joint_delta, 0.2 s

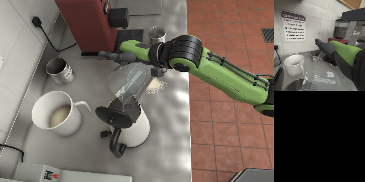R joints 53 17 71 -62 45, 782 -335 1215, 58 15 -80, 65 -68 34, 0, tips 65 95 79, 22 44 61, 5 46 58, -12 43 51. Torso joints 818. Camera 635 7 1706, 15 -48 -87, -99 -10 -11

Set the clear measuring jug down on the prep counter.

R501500500500495500t498500500i501501496m500501497r500501498
